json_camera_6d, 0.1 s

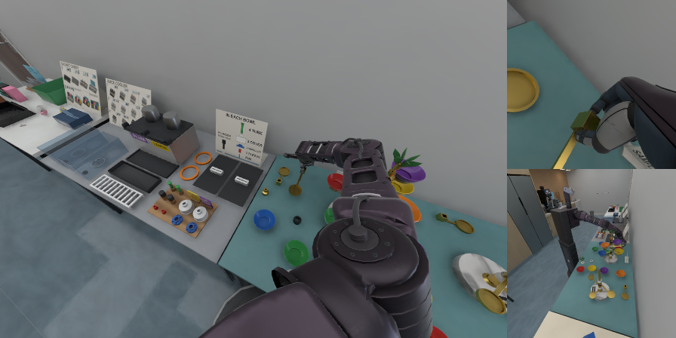R 250 2 849, 8 76 64, 45 -60 66, 10, tips 13 24 104, 13 54 105, 5 38 53, -8 35 48, -18 35 43. Base. Head -36 49. Camera 709, 0 -65 -76
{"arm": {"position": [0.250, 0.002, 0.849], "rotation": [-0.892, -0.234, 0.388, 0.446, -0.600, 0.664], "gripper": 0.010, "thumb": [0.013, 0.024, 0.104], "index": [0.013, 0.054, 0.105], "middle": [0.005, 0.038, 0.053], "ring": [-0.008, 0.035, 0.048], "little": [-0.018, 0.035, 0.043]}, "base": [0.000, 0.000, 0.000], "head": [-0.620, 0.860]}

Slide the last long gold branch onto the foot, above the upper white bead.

{"arm": {"position": [0.238, -0.016, 0.798], "rotation": [-0.965, -0.085, 0.249, 0.244, -0.652, 0.718], "gripper": 0.000, "thumb": [0.017, 0.058, 0.088], "index": [0.019, 0.023, 0.088], "middle": [0.005, 0.038, 0.053], "ring": [-0.008, 0.035, 0.047], "little": [-0.018, 0.034, 0.044]}, "base": [0.000, 0.000, 0.000], "head": [-0.619, 0.860]}
